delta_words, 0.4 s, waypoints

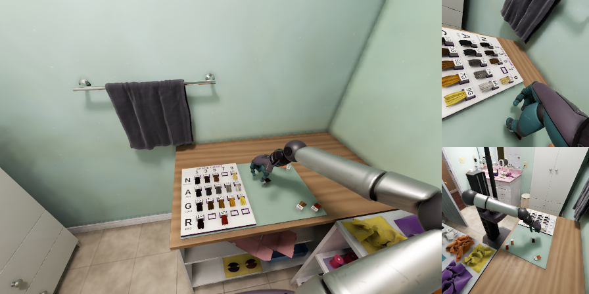R 166 569 529, -1 100 0, -65 0 76, 17, tips 15 25 125, 15 70 125, 6 44 73, -10 40 66, -22 39 59. Base. Camera 640, 0 61 80, 100 0 0

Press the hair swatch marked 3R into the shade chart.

R right 41 down 11 away 19 cw 11 close 1t500500500i500500500m500500501r500500500l500500500 B500500500
